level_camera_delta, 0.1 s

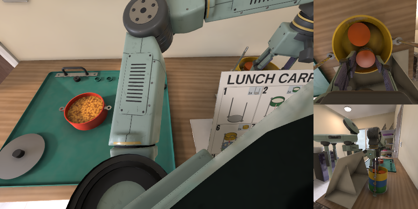R 334 298 314, 0 100 0, 97 0 -23, 51. Base. Head -33 55. Camera 437, 0 82 57, 100 0 0

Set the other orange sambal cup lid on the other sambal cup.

R500500500500500500515 B500500500
